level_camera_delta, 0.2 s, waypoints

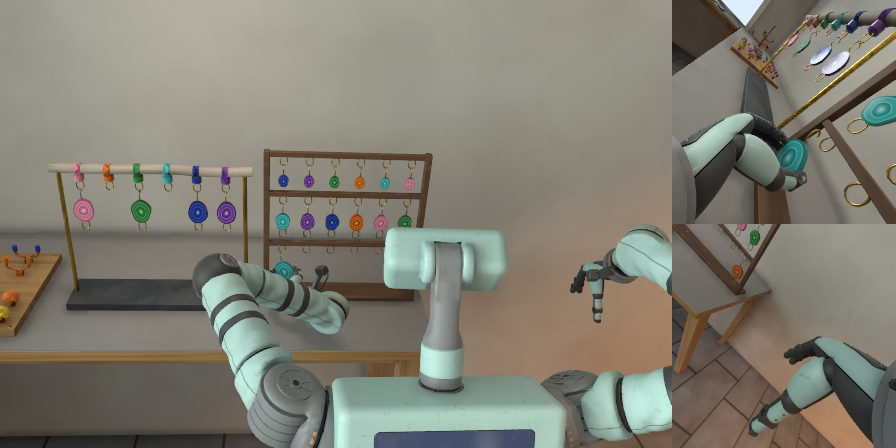R 530 683 1016, 0 100 0, -8 0 100, 81, tips 13 -10 103, 18 89 104, 3 90 105. L -79 804 1267, -6 1 100, 97 -21 6, 39, tips 13 -13 104, 17 -64 105, 3 -65 106. Base. Camera 1707, 3 47 88, 100 -6 0

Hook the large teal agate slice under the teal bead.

R499500500500500500500 L478487490501499500486t501487498i500509499m500505499
